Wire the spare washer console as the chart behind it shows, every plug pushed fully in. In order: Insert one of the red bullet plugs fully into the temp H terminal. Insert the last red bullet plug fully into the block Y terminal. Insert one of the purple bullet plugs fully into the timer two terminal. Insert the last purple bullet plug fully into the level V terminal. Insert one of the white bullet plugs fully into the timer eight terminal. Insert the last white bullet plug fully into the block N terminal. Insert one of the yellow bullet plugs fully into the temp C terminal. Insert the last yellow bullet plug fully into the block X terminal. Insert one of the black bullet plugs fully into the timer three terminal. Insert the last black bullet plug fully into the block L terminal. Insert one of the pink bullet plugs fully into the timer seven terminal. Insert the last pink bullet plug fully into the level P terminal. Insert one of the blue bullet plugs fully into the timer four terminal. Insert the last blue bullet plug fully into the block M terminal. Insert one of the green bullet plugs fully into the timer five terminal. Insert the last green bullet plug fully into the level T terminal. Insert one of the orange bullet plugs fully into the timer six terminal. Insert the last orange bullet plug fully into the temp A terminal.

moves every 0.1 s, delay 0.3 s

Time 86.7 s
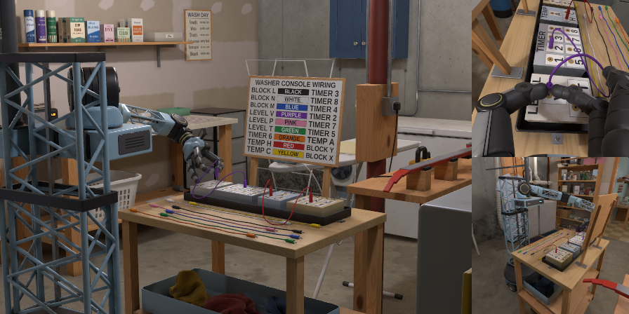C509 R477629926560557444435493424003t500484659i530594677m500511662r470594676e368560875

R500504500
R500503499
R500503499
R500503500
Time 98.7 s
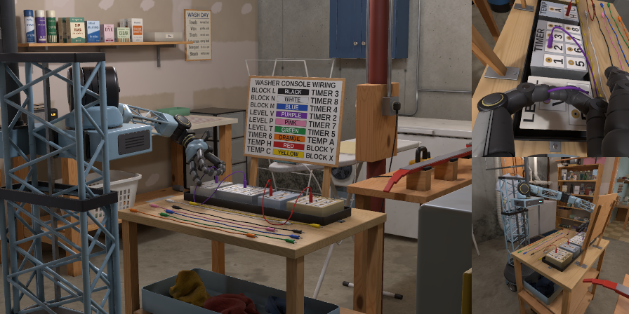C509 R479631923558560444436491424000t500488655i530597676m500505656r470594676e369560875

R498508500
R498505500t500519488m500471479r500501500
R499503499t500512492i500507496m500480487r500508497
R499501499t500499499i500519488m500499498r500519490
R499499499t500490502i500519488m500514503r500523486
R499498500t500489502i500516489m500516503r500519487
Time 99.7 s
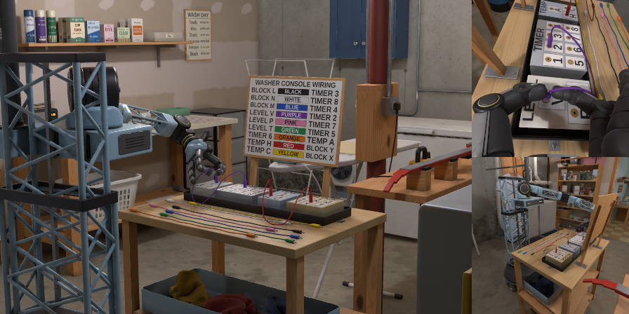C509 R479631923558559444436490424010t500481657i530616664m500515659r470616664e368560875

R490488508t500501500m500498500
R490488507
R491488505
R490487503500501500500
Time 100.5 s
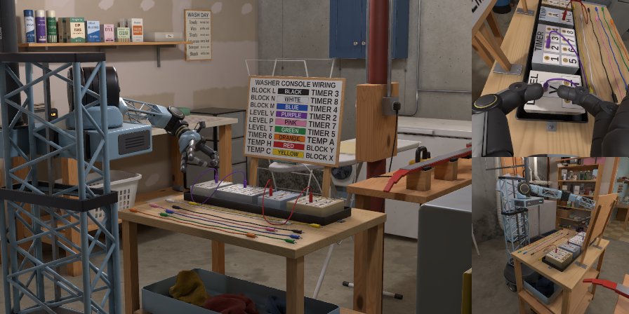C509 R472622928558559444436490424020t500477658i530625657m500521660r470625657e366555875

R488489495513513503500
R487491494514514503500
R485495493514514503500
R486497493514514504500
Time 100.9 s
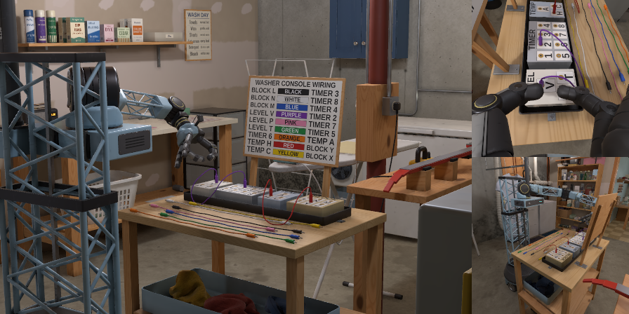C509 R468617927549567445427497432020t500477658i530625657m500521660r470625657e364548876

R487499492513514504500
R487500492513514503500
R486502492513513503500
R486502492514513503500
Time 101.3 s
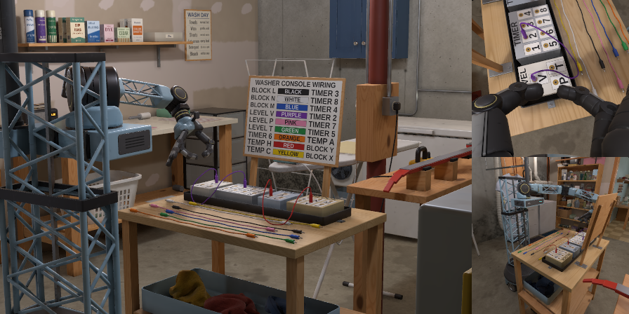C509 R462615925536579451415506447020t500477658i530625657m500521660r470625657e360539875

R486503492514513503500
R487504493514514503500
R487506493514514504500
R487507493513513504500
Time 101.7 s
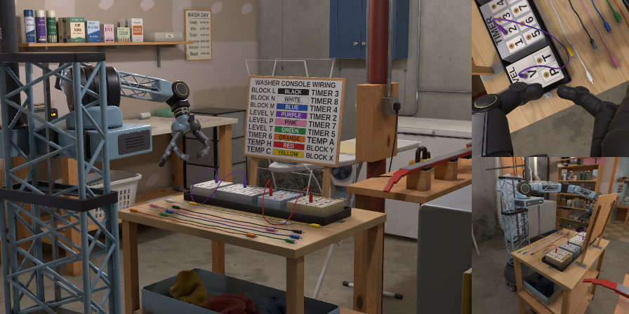C509 R456615922525589461407511466020t500477658i530625657m500521660r470625657e355531873

R488508492513513503500
R488509493514513503500
R489511494514514503500
R491512494514513503500
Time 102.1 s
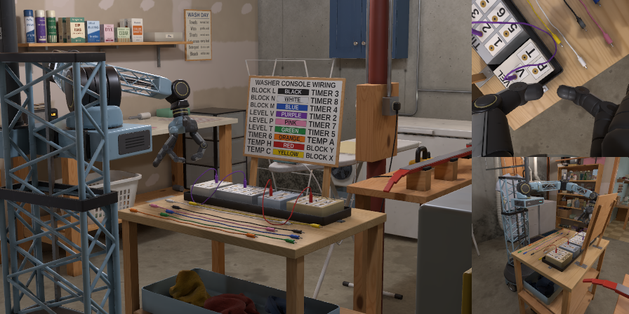C509 R451618920515596475402511486020t500477658i530625657m500521660r470625657e349525871

R491513494514513503500
R491513495514513503500
R493514494514513503500
R494515495514513503500
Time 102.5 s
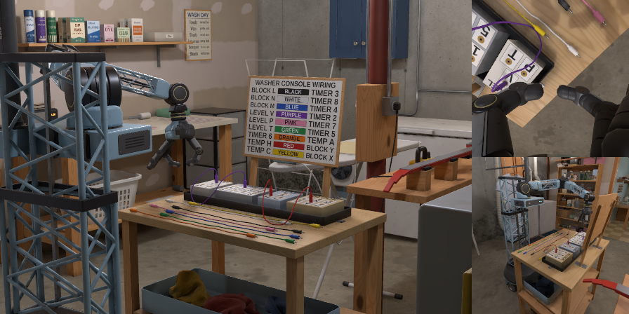C509 R446622918508599492401508507020t500477658i530625657m500521660r470625657e345520868

R495516496514513503500
R495516496513513503500
R496516496511511503500e498501499
R496515496509509502500e497504499
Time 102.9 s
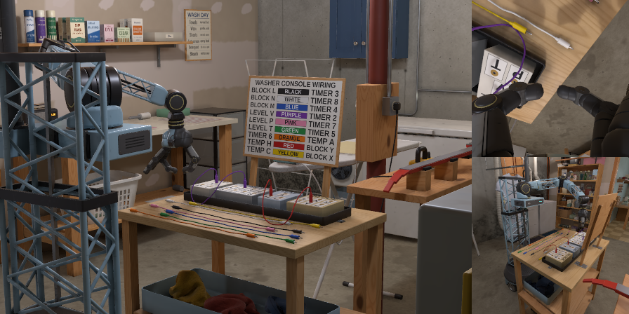C509 R443628916504599510404501526020t500477658i530625657m500521660r470625657e342515866

R497514497505505501500e498505500
R497511498e498506500
R499506500501500500500
hold
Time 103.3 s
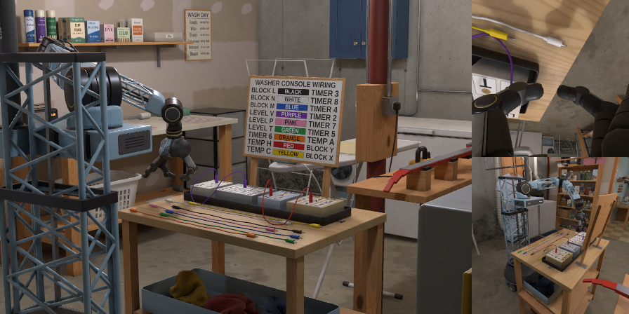C509 R441634915503597525409493541020t500477658i530625657m500521660r470625657e341515865

hold
hold
hold
R498503496502496500500
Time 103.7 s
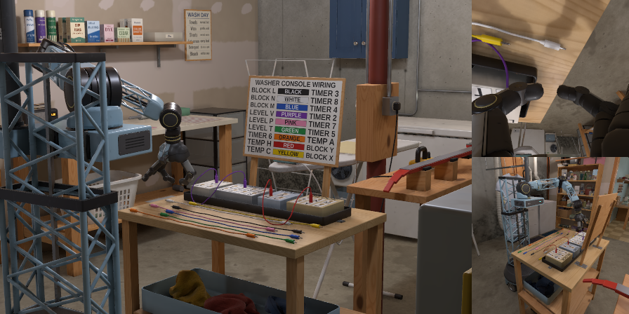C509 R440637915504596527410491543020t500477658i530625657m500521660r470625657e340517865

R496506492505492501500
R496508489507487501500
R496507490509485501500e505510504
R497508490510483501500
R496508490511483501500
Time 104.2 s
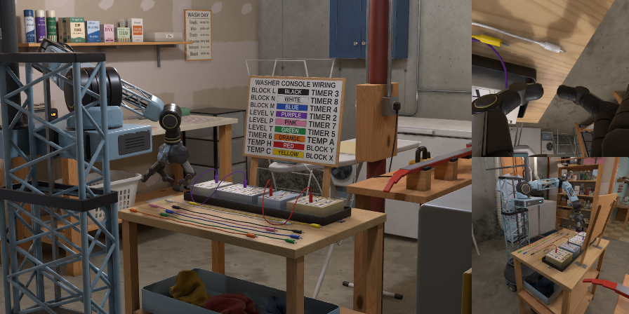C509 R439638914502595530408490538020t500477658i530625657m500521660r470625657e340517866

R497509490511483501500
R497509491510484501500e512520508
R497509491510484501500
R496509491510483501500
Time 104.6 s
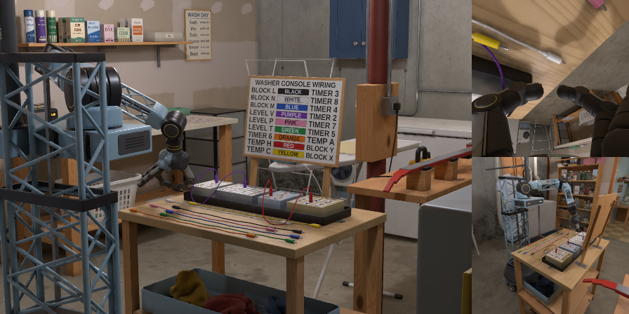C509 R437641910493591542402486515020t500477658i530625657m500521660r470625657e343521868

R497510492511483502500
R498511493511484502500
R499512494509486501500e520525508
R499512495507489501500
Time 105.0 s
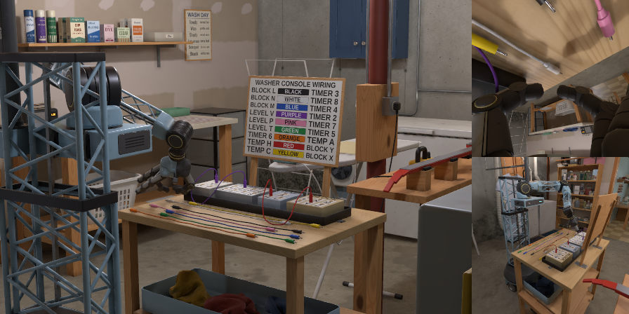C509 R436645907482584551402485490020t500477658i530625657m500521660r470625657e348529871

R499511498504493501500
R500510500t500501500m500498500
R500509500t500504500m500495500
R500508500m500495500
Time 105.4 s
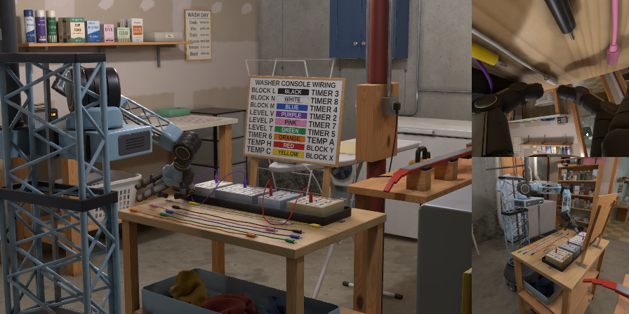C509 R435648905471577556405486471020t500477658i530625657m500521660r470625657e355539874

R500508500t500505500m500495500
Rt500504500m500495500
Rt500503500m500498500
Rt500501499i500499501m500494497r500499501
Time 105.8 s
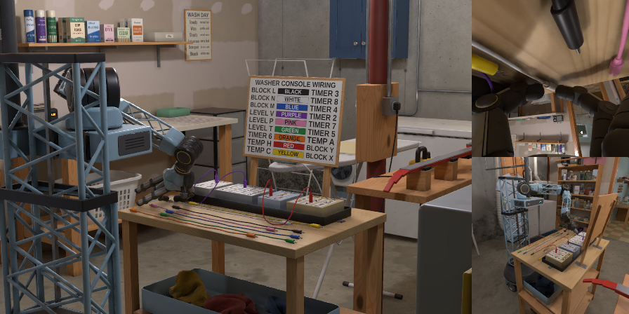C509 R435652904470576557407488466014t500479658i530625657m500517660r470625657e356541874

Rt500502499i500497503m500494497r500497503
Rt500502499i500495505m500493497r500496503
R499504502t500503499
Rt500504498m500494497r500497502
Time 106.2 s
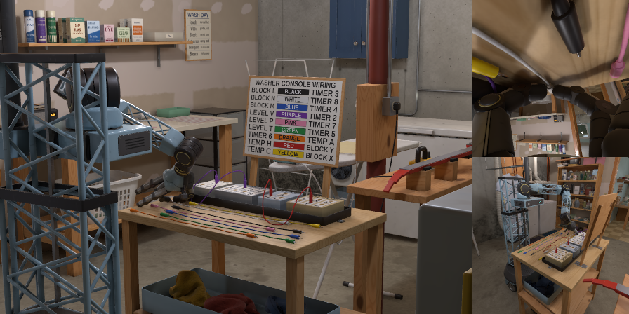C509 R435652904470576558406488467008t500483658i530625657m500514660r470625657e356541874

R499504502t500505498m500493497r500495504
Rm500492496r500495504
R499502502t500506497i500497503m500491495r500495504
R499500502
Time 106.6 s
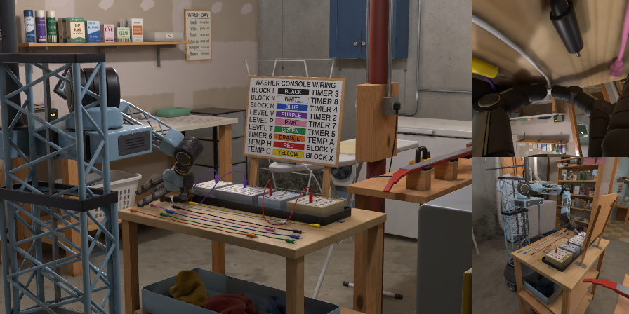C509 R435652904470576558406488467005t500483657i530622659m500511659r470620660e356541874

R499495501t500507496i500496503m500489494r500497502
R500489501e500495500
R502480500t500508496m500488493r500498502
R503474499t500509496i500501499m500487493r500497502
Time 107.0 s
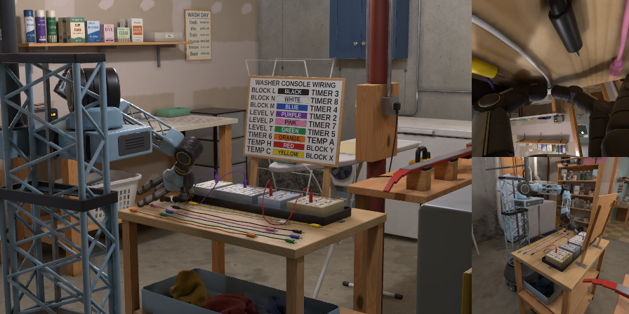C509 R435652904470576557406487467005t500483657i530621660m500511659r470615664e356541874

R503474498t500509495i500501499m500486492r500494504
R501479498t500510495i500499500m500485492e496489500
R500487500i500499501m500484491r500493504
Rt500511494i500499500m500483490r500492504
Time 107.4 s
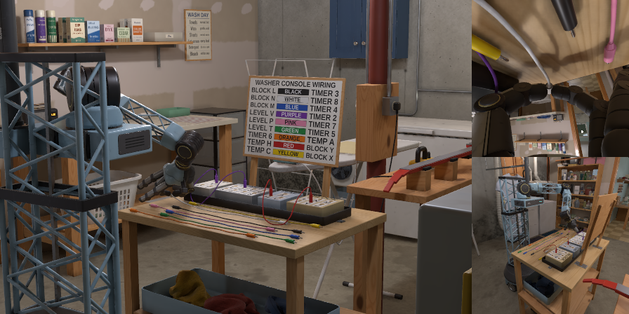C509 R435645904468576557407486467004t500483658i530613667m500511660r470613666e356536874

Rr500492505
Ri500500499r500492504
hold
Re504493501
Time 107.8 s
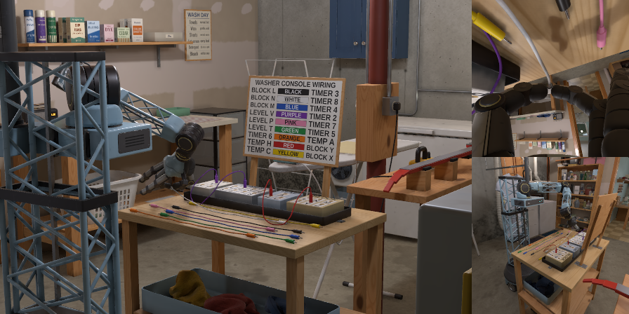C509 R435639904468576557407486466004t500484658i530609670m500511660r470605671e355533874

Ri500504497r500497501e508484502
R501500499e513476503
Re516473503
Rt500512493m500481488e518471503
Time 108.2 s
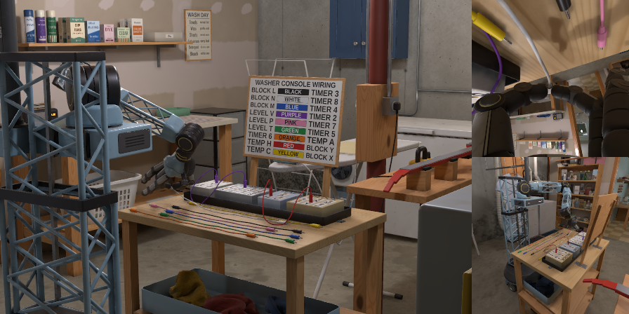C509 R435639904468576557407486466004t500484658i530603673m500511660r470597675e355533874

Rt500511494m500482489e518472502
Rt500512493m500481488e519473502
Rr500499501e519474501
Re519474500
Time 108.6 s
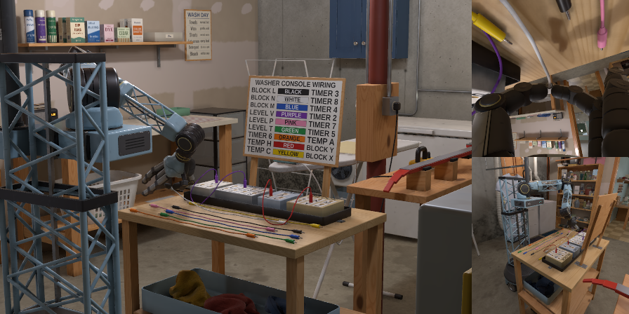C509 R435639904468576557407486467004t500484658i530602674m500511660r470595676e362523875

Re520476499
Re520477499
Rt500511494m500482489e520476498
R503494499
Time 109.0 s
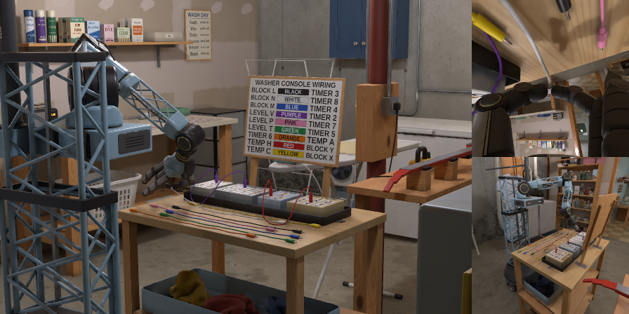C509 R435639904468576557407486467004t500484658i530602674m500511661r470594676e370512875

R506488497499500500500
R510477496496499497500t500511493
R513470496493497494500
R516464496489495492500t500512492m500481487r500501499
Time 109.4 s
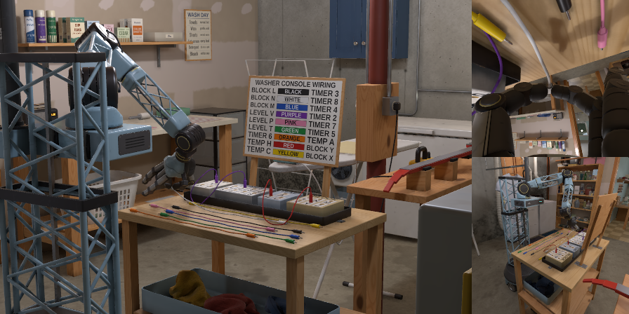C509 R436639904468576557407486467004t500484658i530602674m500511661r470594677e377504874

R517463495487495490500t500514491m500478484
R519463495485494488500t500516489m500474481e471478485
R521463495485494487500t500518487m500472478e471485487
R525467494484494487500t500520486m500469475e475493491
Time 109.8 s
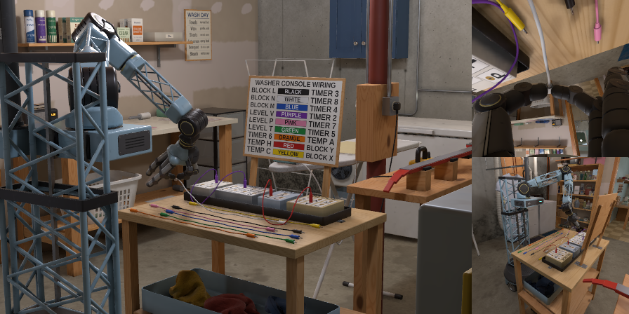C509 R440630902471580552407489465004t500484658i530602674m500511661r470594677e374494871

R529471492485494487500t500521485m500468474e480499494
R533477490485494487500t500522484i500507496m500466473e486509499
R535483489485494487500t500523484e489515503
R536490489484495487500m500465472e493522507
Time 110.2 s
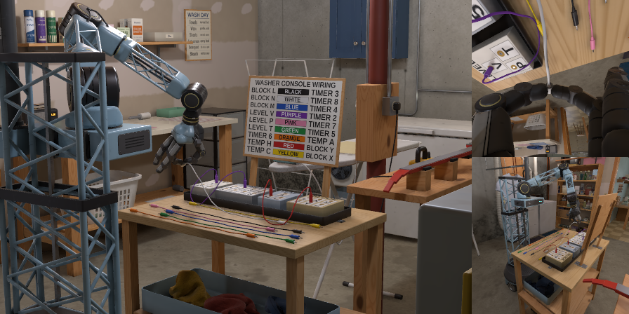C509 R449614899483594530409496458004t500484658i530602674m500511661r470595676e364487866

R537495489484494487500e495529510
R538498489484494487500e497533511
R538500488485494487500e500537512
R538501487485494487500e500538511
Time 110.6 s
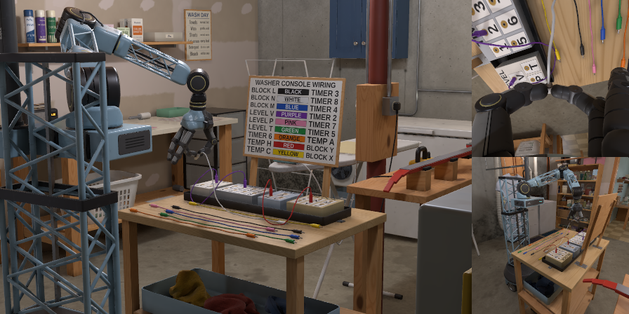C509 R463607894497600509413502451003t500484659i530606672m500511661r470595676e361492867

R539501486485494487500e501540511
R539501487485494487500
R538501488485494487500
R538502488485494487500
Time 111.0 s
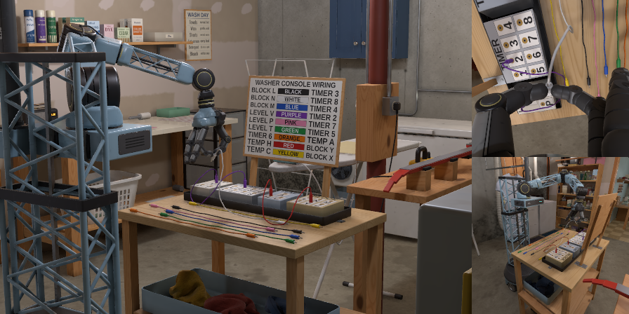C509 R478607889514598489418505443003t500484659i530607671m500511661r470595676e361505871

R538504487485494487500
R537509487485494487500
R535514488485494487500
R529523490485494487500
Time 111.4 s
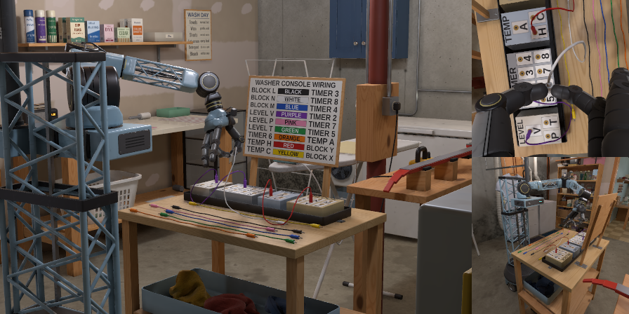C509 R494607883532590471424506435003t500484659i530607671m500511661r470595676e362520875

R522532492486494487500
R514535495488495488500
R507532497490496491500t500524482i500501499m500464470
R502524499494497495500t500524483m500465472r500499501
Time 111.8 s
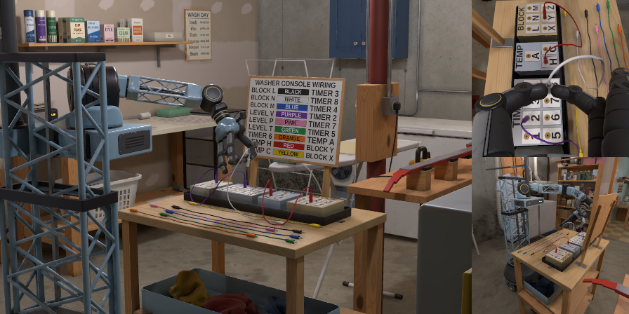C509 R508611878549576457431503428003t500484659i530607671m500511661r470595676e365540876

R501516499t500521486i500499500m500469477r500496502
R500508500500499499500t500518489i500499501m500473482r500492503
Rt500514491m500478486
R500500500t500513492i500504498m500480487r500498501
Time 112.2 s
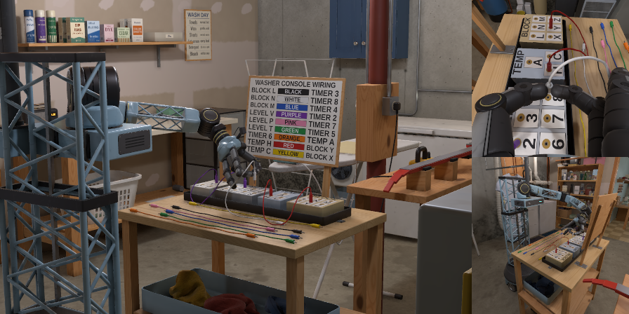C509 R512624876560562450435501424003t500484659i530605672m500511661r470595676e363561874

Ri500504497r500503499
Rr500505498
hold
hold
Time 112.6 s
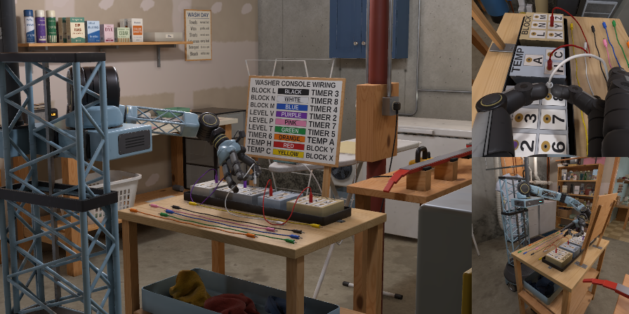C509 R512626876561562450436501423003t500484660i530603673m500511662r470588679e363563873

R499504501499500499500
R498509503498500497500i500507496r500502499e500510498
R498511503
R500509501
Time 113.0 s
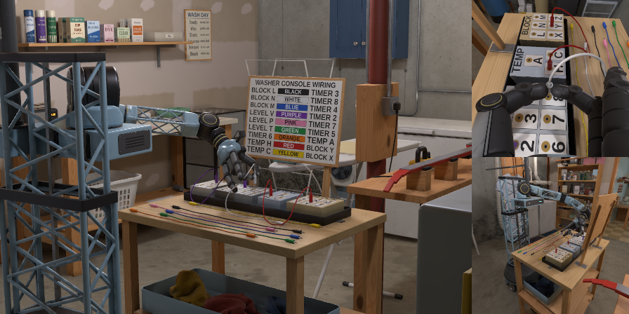C509 R512626876561562450436501423003t500484660i530601675m500511662r470593677e363563873

R501506499e502499501
R500506500e502495502
R500505501e503496502
R500504500e501501500
